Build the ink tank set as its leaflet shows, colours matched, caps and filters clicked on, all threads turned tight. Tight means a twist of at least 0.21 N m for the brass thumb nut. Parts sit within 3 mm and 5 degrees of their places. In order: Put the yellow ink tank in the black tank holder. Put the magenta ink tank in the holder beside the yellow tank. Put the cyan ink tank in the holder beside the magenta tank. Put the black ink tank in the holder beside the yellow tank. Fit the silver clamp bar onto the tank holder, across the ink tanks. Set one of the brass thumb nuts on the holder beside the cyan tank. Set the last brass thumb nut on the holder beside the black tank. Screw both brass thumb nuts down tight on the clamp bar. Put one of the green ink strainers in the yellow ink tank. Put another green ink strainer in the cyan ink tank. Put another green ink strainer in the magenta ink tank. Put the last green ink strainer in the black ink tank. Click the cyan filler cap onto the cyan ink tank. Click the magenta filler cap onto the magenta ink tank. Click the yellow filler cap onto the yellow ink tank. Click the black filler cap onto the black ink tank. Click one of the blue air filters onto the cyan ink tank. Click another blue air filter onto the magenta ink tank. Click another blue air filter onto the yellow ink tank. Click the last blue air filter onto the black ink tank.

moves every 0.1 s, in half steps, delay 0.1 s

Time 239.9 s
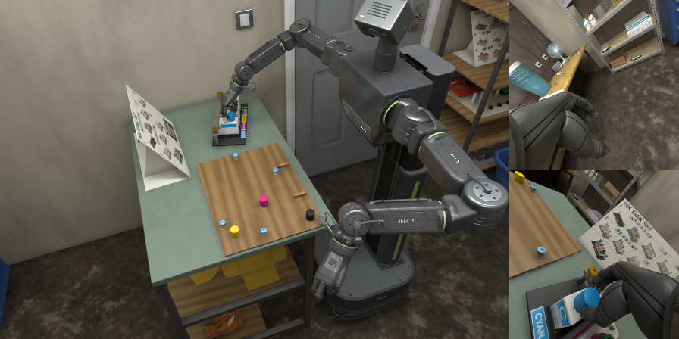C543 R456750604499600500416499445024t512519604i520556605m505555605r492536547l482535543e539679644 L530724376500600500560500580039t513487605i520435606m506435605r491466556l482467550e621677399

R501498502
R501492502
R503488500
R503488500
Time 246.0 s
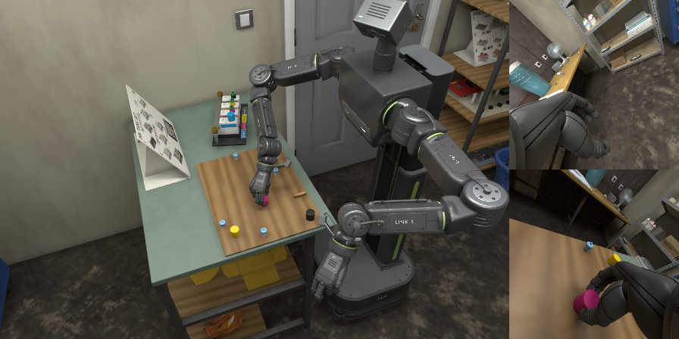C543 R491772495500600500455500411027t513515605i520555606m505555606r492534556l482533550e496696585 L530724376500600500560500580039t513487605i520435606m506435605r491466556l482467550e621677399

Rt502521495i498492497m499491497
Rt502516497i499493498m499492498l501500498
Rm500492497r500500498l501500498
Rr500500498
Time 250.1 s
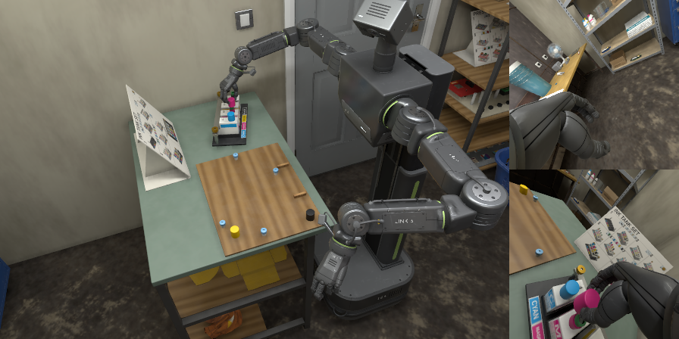C543 R457737615500600499418500443024t512518604i520555605m505555605r492536547l482535543e546680647 L530724377500600500560500580039t513487605i520435606m506435605r491466556l482467550e621677399

hold
hold
hold
hold
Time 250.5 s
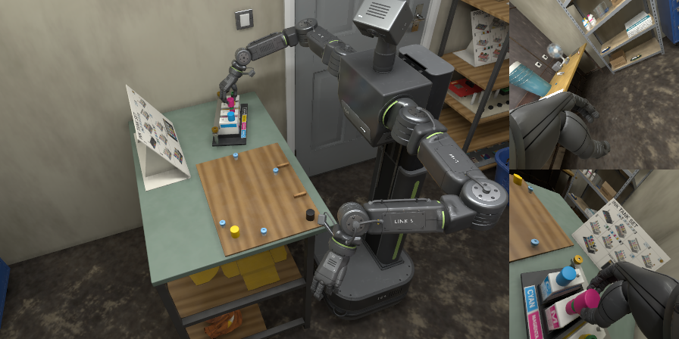C543 R456741620500600500417500445024t512518604i520555605m505555605r492536547l482535543e545680646 L530724377500600500560500580039t513487605i520435606m506435605r491466556l482467550e621677399

hold
hold
R502500499
R503500497
Rt502521495
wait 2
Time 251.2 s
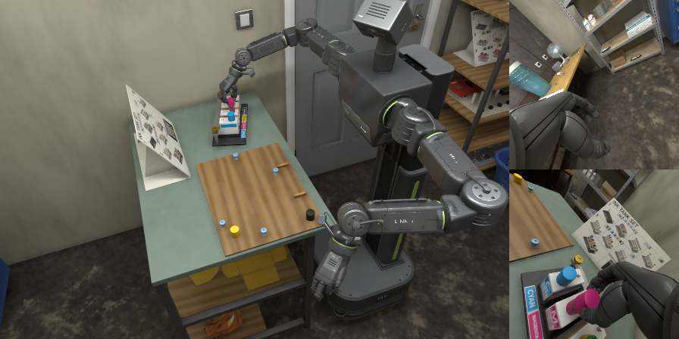C543 R456741619500600500417500445024t512518604i520555605m505555605r492536547l482535543e545680646 L530724377500600500560500580039t513487605i520435606m506435605r491466556l482467550e621677399

hold
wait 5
R502500499
R503504497
R503512497t503521494
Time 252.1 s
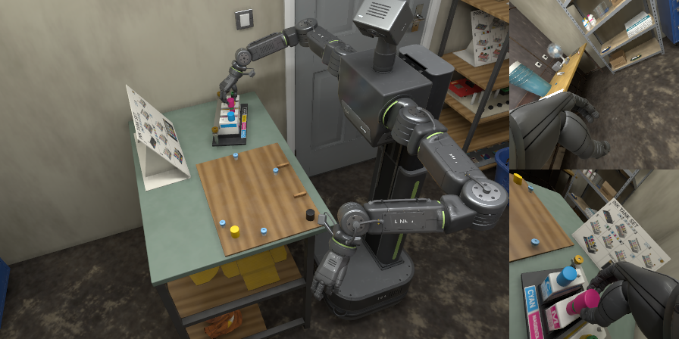C543 R456741619500600500417500445024t512518605i520555605m505555605r492536547l482535543e545680646 L530724377500600500560500580039t513487605i520435606m506435605r491466556l482467550e621677399

R503518500
R503520500
R503520500
R503516500
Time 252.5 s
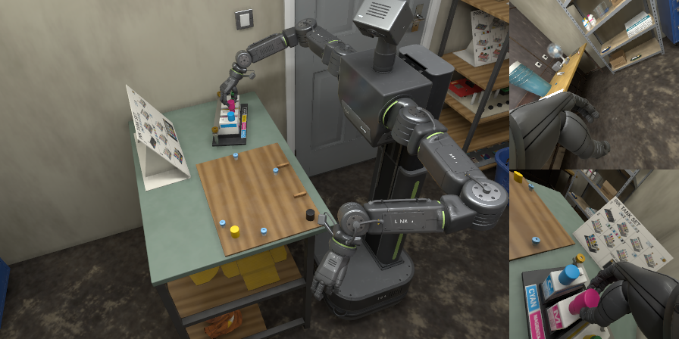C543 R456744619500600500417500445024t513518605i520555605m505555605r492536547l482535543e545680646 L530724377500600500560500580039t513487605i520435606m506435605r491466556l482467550e621677399

R503512500
hold
hold
R500502500
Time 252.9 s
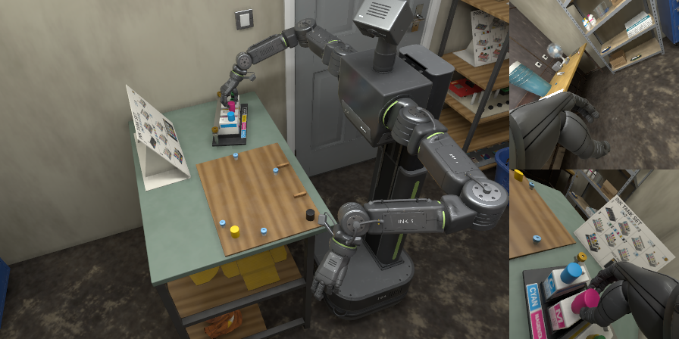C543 R456746619500600500417500445024t513518605i520555605m505555605r492536547l482535543e544680646 L530724376500600500560500580039t513487605i520435606m506435605r491466556l482467550e621677399

hold
hold
hold
R503506500
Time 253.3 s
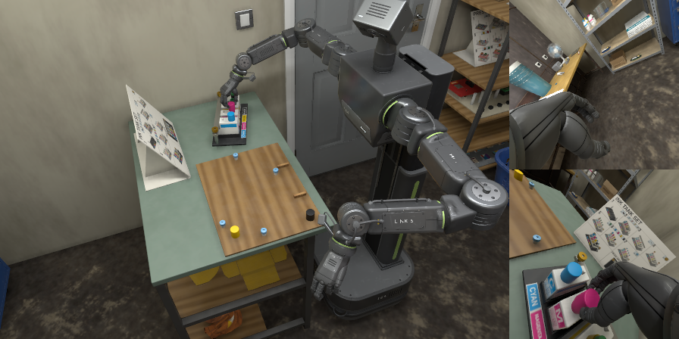C543 R456746619500600500417500445024t513518605i520555605m505555605r492536547l482535543e544680646 L530724377500600500560500580039t513487605i520435606m506435605r491466556l482467550e621677399

R503514500
R503522500
R501524502
R501522502
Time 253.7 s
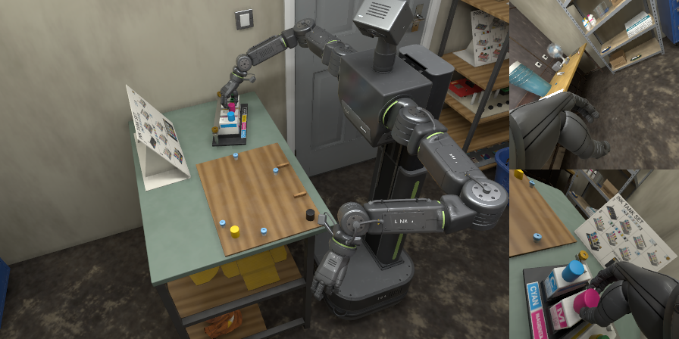C543 R456748619500600500417500445024t513518605i520555605m505555605r492536547l482535543e544680646 L530724377500600500560500580039t513487605i520435606m506435605r491466556l482467550e621677399

R500518500t500521494
hold
hold
R501506502
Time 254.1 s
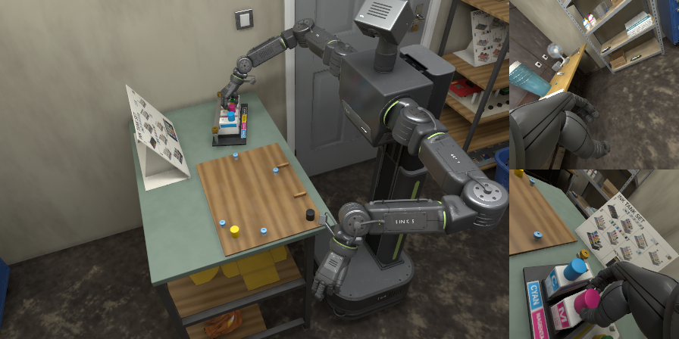C543 R456750619500600500417500445024t513517604i520554605m505554605r492536547l482535543e542680645 L530724376500600500560500580039t513487605i520435606m506435605r491466556l482467550e621677399

R501496502
R501490502
R501486502
R501486502
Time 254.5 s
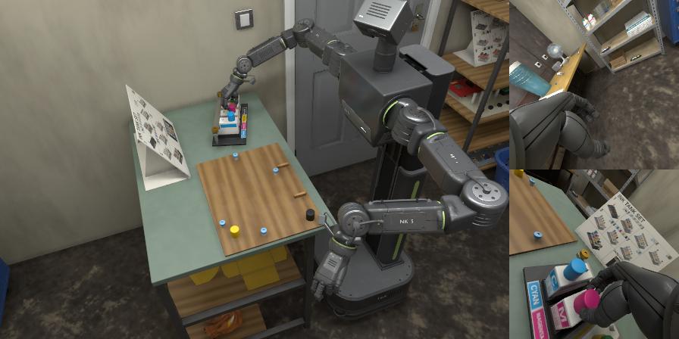C543 R456749619500600500417500445024t513517604i520554605m505554605r492536547l482535543e543680645 L530724376500600500560500580039t513487605i520435606m506435605r491466556l482467550e621677399

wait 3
R502490499t500516496i499492498m500493498
R502492499t500506499i500497499m500498499
Rt500499500i500501500m500501500
R502492499t500499500
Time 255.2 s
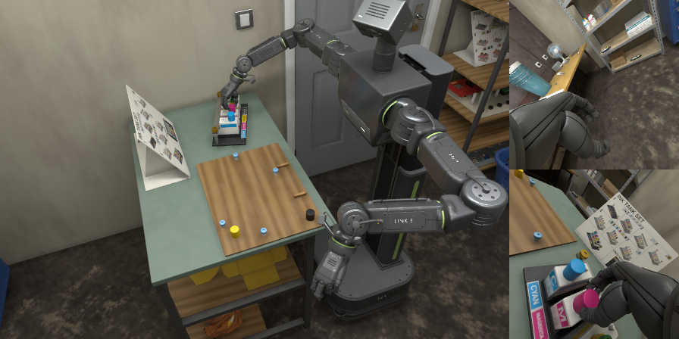C543 R456749619500600500417500445025t513517605i520555605m505555606r492536547l482535543e543680646 L530724377500600500560500580039t513487605i520435606m506435605r491466556l482467550e621677399

R502486499t500499500i499502500m500502500
R503478497t500498500i500502500m500502500
R503462482t500496500i500507500m500507500r500499501l500500501
R504450461t500490500i500512500m500512500l501498502
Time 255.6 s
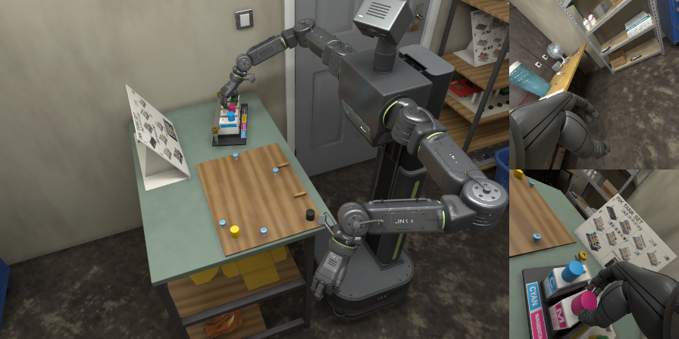C543 R456747619500600500417500445031t513514605i520557605m505557606r492536547l482535543e544680646 L530724377500600500560500580039t513487605i520435606m506435605r491466556l482467550e621677399

R506456422i500513500m500513500r500500504l500499504
R507472390t500495500r500499503l500499503
R510488365r500499506
R509496352t500501500l500500503
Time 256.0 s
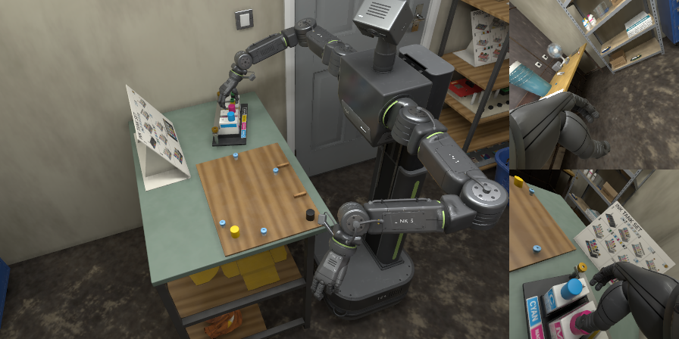C543 R457741610500600500417500445053t513505605i520571606m505571606r492535550l482533546e544679646 L530724377500600500560500580039t513487605i520435606m506435605r491466556l482467550e621677399

R508504347r500499504
R505510347r500500502e424488465
R505516347l500500501e413486452
R504520348l501499501e407486445
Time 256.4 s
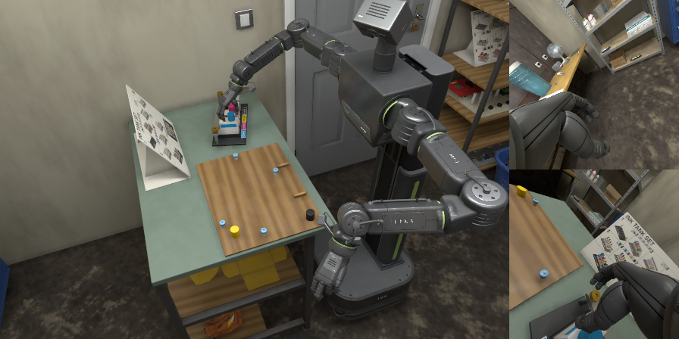C543 R457741587500600501417501445053t513506605i520572606m505572606r492534555l482533549e535678642 L530724376500600500560500580039t513487605i520435606m506435605r491466556l482467550e621677399

R507522349e407490432
R507522349e405496426
R510522349e407500419
R511524350e409504409
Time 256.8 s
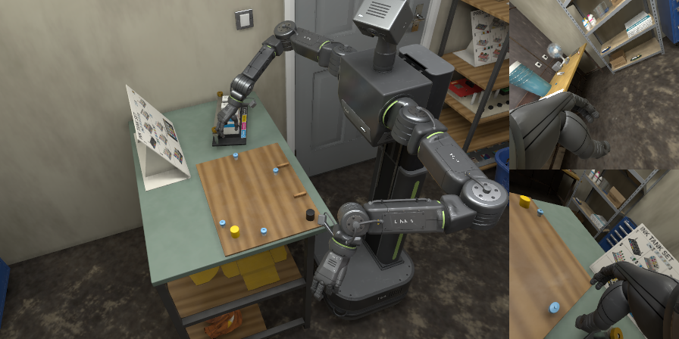C543 R457744564500600501417501445053t513506605i520572606m505572606r492534555l482532550e521676633 L530724376500600500560500580039t513487605i520435606m506435605r491466556l482467550e621677399

R511524350e414510400 Le497500500
R512526349e419516390
R512524349e426522382
R512524349e434522380
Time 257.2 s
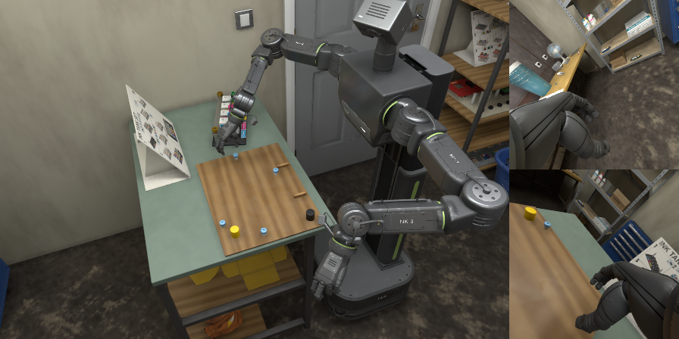C543 R459748541500600501417501445053t513506605i520572606m505572606r492534555l482532550e507677618 L530724376500600500560500580039t513487605i520435606m506435605r491466556l482467550e621677399

R514524351e443526376
R511524350e452528371
R512524352e460528361
R511524350e471530362
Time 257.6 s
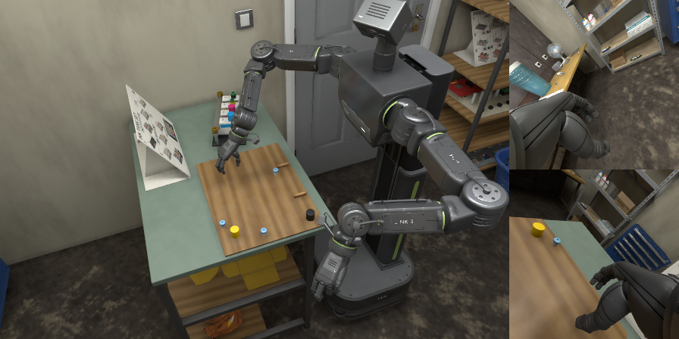C543 R460752518501600501417501445053t513506605i520572606m505572606r492534555l482532550e497681599 L530724376500600500560500580039t513487605i520435606m506435605r491466556l482467550e621677399

R511524350e482532356
R511524350e493530357
R512524352e504532351
R512524352e516532354
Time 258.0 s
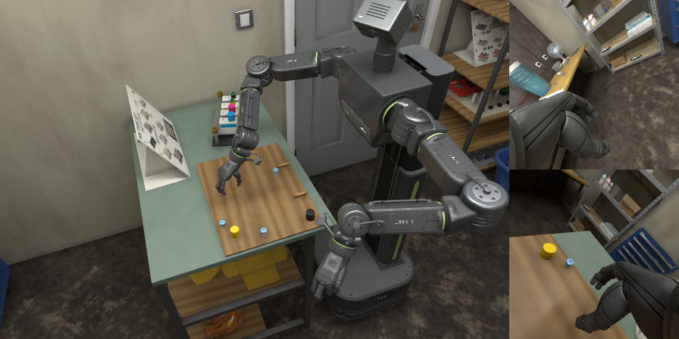C543 R461756494501600501417501445053t513506605i520572606m505572606r492534555l482532550e494685577 L530724376500600500560500580039t513487605i520435606m506435605r491466556l482467550e621677399

R512524355e528536349
R510524362e540536357
R509526386
R506528414
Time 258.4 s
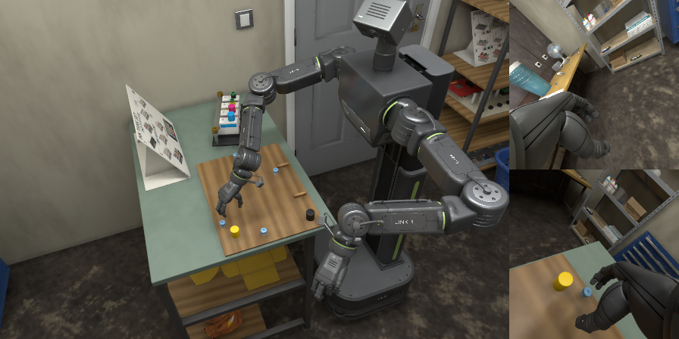C543 R463761472501600501417501445053t513506605i520572606m505572606r492534555l482532550e497690555 L530724376500600500560500580039t513487605i520435606m506435605r491466556l482467550e621677399

R505522449
hold
hold
R498502501498500501500
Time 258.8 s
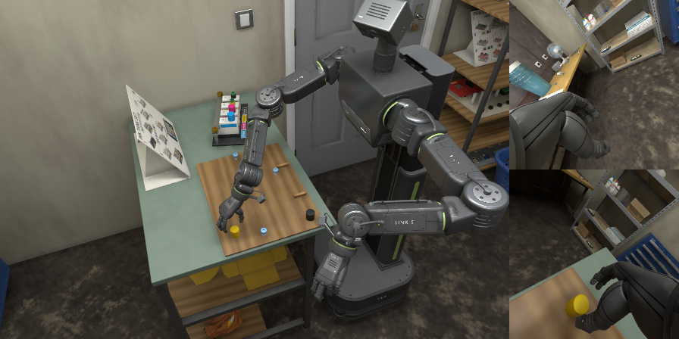C543 R464764460501600500417501445053t513506605i520572606m505572606r492534555l482532550e502694543 L530724376500600500560500580039t513487605i520435606m506435605r491466556l482467550e621677399

R500500503
hold
hold
hold
R501498507
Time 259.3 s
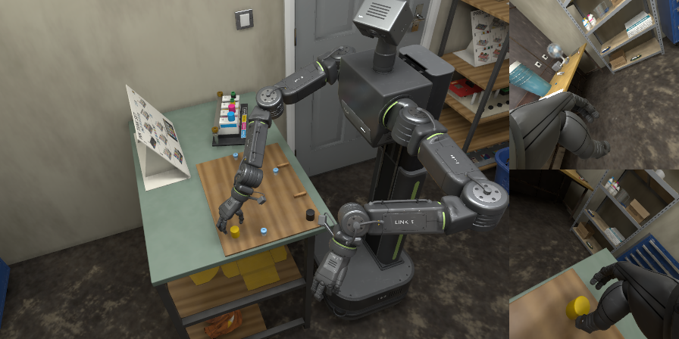C543 R464765460500600500417500445053t513506605i520572606m505572606r492534555l482532550e502695542 L530724376500600500560500580039t513487605i520435606m506435605r491466556l482467550e621677399

hold
R501498507
hold
hold
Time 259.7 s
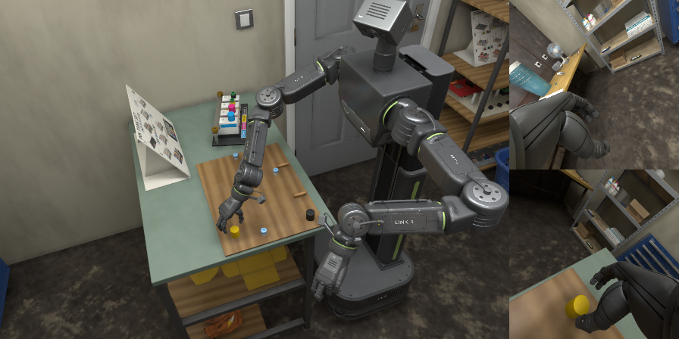C543 R464765460500600500417500445053t513506605i520572606m505572606r492534555l482532550e502695543 L530724376500600500560500580039t513487605i520435606m506435605r491466556l482467550e621677399

hold
R505516506t500501500i500498500m500497500
R509532508t500503500i500496500m500495500
R509542508i500496500m500495500
R507538505t500503500i500495500m500494500
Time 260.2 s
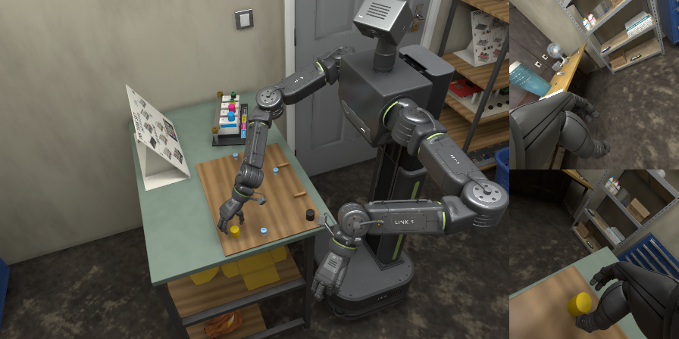C543 R464768461500600500417500445048t513508605i520569606m505568606r492534555l482532550e502696543 L530724376500600500560500580039t513487605i520435606m506435605r491466556l482467550e621677399

R504526505t500503500i500495500m500494500
Rt500504500i500495500m500494500
Ri500494500m500494500
Rt500504500i500494500m500494500
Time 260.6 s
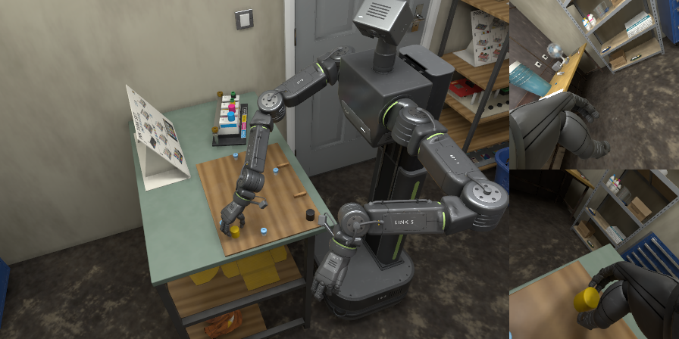C543 R465772461500600500417500445038t513512605i520563606m505561606r492534555l482532550e503699542 L530724376500600500560500580039t513487605i520435606m506435605r491466556l482467550e621677399

R501498502t500505500i500494500m500494500
Rt500505500i500494500m500494500
Rt500506500i500494500m500494500
Rt500502499i500498499m500498499
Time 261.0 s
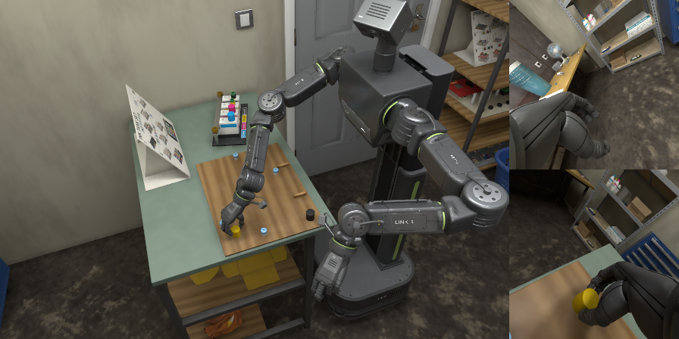C543 R465772461500600500417500445028t513515605i520557606m505555606r492534555l482532550e503699542 L530724376500600500560500580039t513487605i520435606m506435605r491466556l482467550e621677399

Rt500510498i499496499m500496498r500500499
Rt501518495i499493497m500493496r500500497l500500498
Rt502524494i498490497m499490496
Rt502522494m499490495l501500498
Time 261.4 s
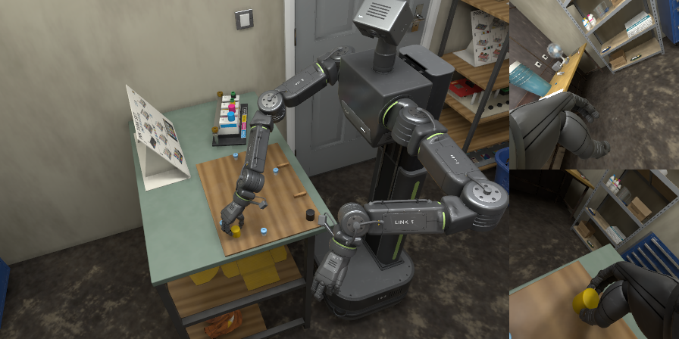C543 R465772461500600500417500445025t513517604i520556605m506554605r492534554l482532549e503699542 L530724376500600500560500580039t513487605i520435606m506435605r491466556l482467550e621677399

R503494503t502522494i498489497m499489495r500500498l501500498
R501478504r500500498
R501458510i499488497m500489496r500500498l500500498e486470514
R500436534
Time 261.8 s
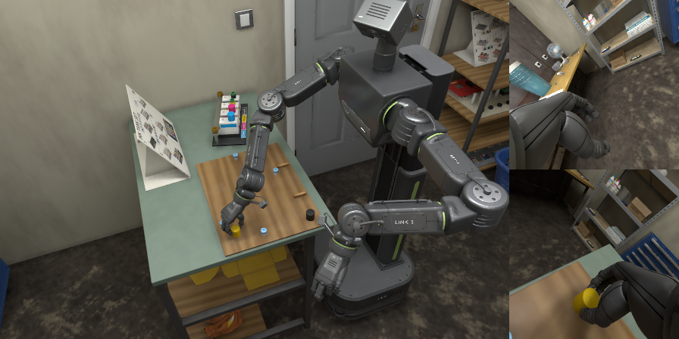C543 R465771461500600500417500445024t513518604i520556605m504553605r492534551l483533546e503699542 L530724376500600500560500580039t513487605i520435606m506435605r491466556l482467550e621677399

R498424564r500500498l500500498
R497430599
R494444627e459452625
R494458646r500501498l500501499e469460641
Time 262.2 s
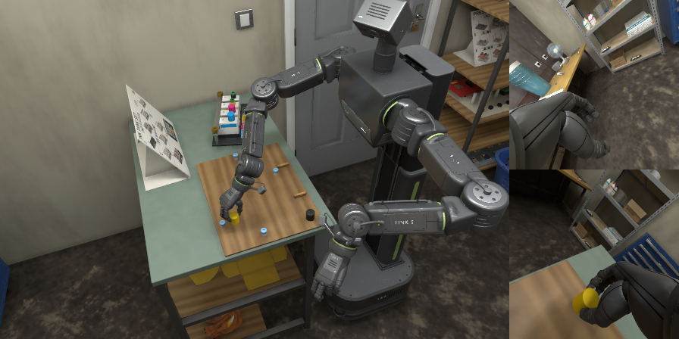C543 R464760470499600500417499445024t513518604i521555606m505553606r492534549l483533544e498692552 L530724376500600500560500580039t513487605i520435606m506435605r491466556l482467550e621677399

R495466653e480460644
R494468656e492464647
R494470656e504466645
R494470656e514466642
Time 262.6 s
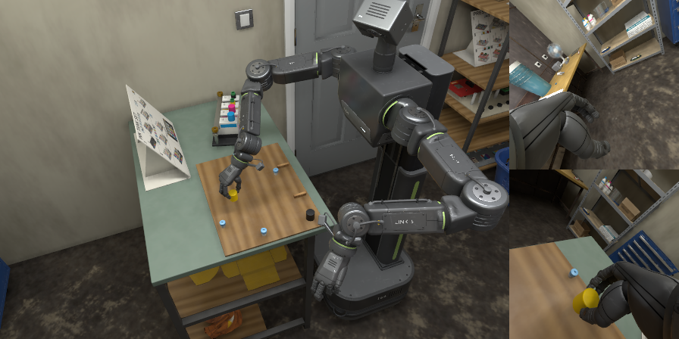C543 R463755493499600499417499445024t513518604i521555606m505553606r492535548l482533543e493685574 L530724376500600500560500580039t513487605i520435606m506435605r491466556l482467550e621677399

R494470656r499501499l500501500
R494470656
R496470657
R496472657e556474630
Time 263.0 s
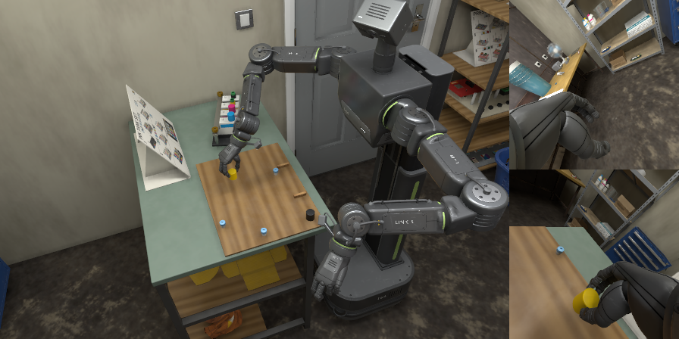C543 R461750516499600499417499445024t513518604i521555606m505553606r491535547l482534543e496681596 L530724376500600500560500580039t513487605i520435606m506435605r491466556l482467550e621677399

R494472656
R494472656
R491472655
R489470655
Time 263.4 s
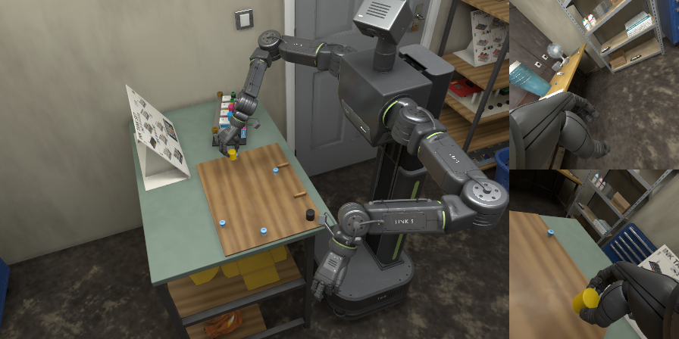C543 R460746539500600500417499445024t513518604i521555606m505553606r491535547l482534543e506677616 L530724376500600500560500580039t513487605i520435606m506435605r491466556l482467550e621677399

R486470655
R487470654
R490472654
R495470653
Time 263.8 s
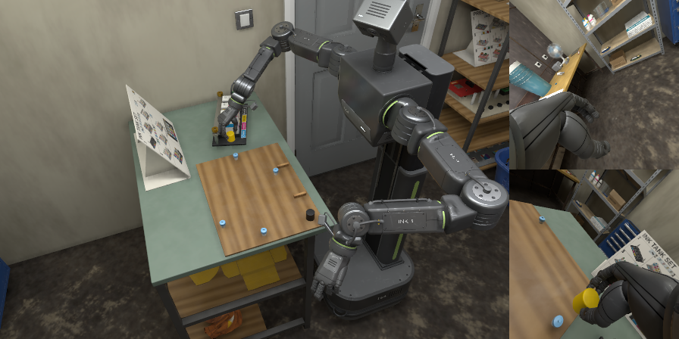C543 R458742563500600500417500445024t513518604i521555606m505553606r491535547l482534543e520676632 L530724376500600500560500580039t513487605i520435606m506435605r491466556l482467550e621677399

R500472653
R501474655
R501476655
R500484656
